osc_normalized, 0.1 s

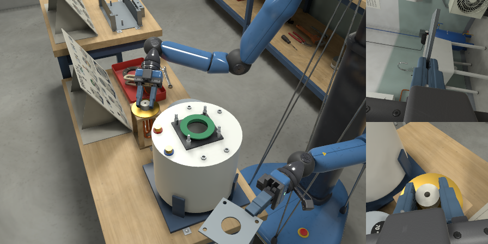R 572 -339 877, 55 67 -50, 78 -63 0, 36. L 548 208 915, 98 21 0, 0 0 -100, 5. Base. Camera 955 527 1691, -38 -61 -69, -85 52 1

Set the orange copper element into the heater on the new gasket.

[0.004, -0.001, 0.001, 0.000, 0.001, -0.010, 1.00, 0.000, 0.000, 0.000, 0.000, 0.000, 0.000, 1.00, 0.000, 0.000, 0.000]
